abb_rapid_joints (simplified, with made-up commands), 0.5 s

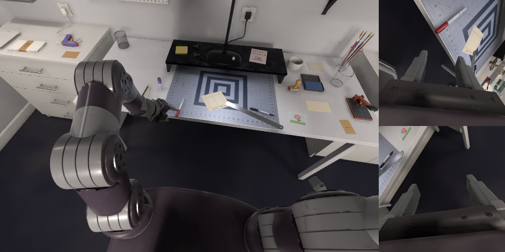R joints 80 -2 48 132 -61 -42 -152, 235 -416 156, 64 -23 -73, -61 -74 -30, 94. L joints 14 17 52 88 -82 -28 -60, 508 191 113, 51 -36 -78, 55 -57 61, 57. Torso joints 662. Camera 11 11 786, 55 9 -83, 17 -99 0
T_ROB_R: MoveAbsJ [79.8,-1.5,47.7,132.1,-61.4,-42.1,-151.9], v10, fine, tool0;
T_ROB_R: g_MoveTo 94.0;
T_ROB_L: MoveAbsJ [13.8,16.7,51.8,88.4,-81.8,-28.2,-59.8], v10, fine, tool0;
T_ROB_L: g_MoveTo 57.0;
Set_torso [662.5];

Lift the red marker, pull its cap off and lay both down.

T_ROB_L: MoveAbsJ [9.8,16.5,58.1,78.9,-80.2,-21.5,-77.0], v80, fine, tool0;
T_ROB_L: g_MoveTo 52.0;
